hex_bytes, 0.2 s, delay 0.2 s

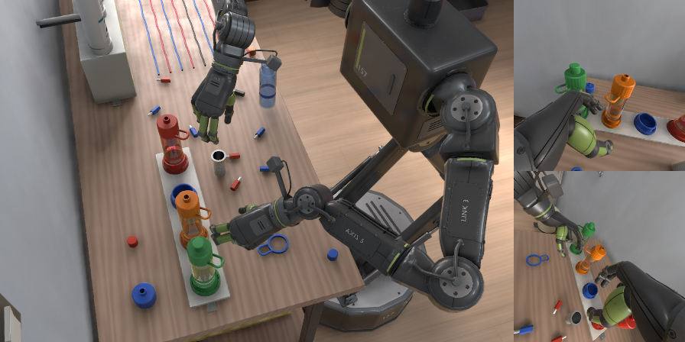R -79 899 766, 0 100 -1, -51 0 -86, 48, tips 15 16 124, 24 79 125, 6 79 125, -10 40 66, -21 39 60. L -57 1002 586, -44 75 50, 75 0 66, 61, tips 15 -9 124, 24 -85 126, 6 -84 125, -10 -40 66, -21 -40 59. Base. Camera 1120, 0 81 58, 100 0 0

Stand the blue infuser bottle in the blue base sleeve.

80A60382C7F78146337E28008008008008008008008008008008008008008008007C48907B66FA74B94D5C6800800800800800800800800800800800800800800800800800800
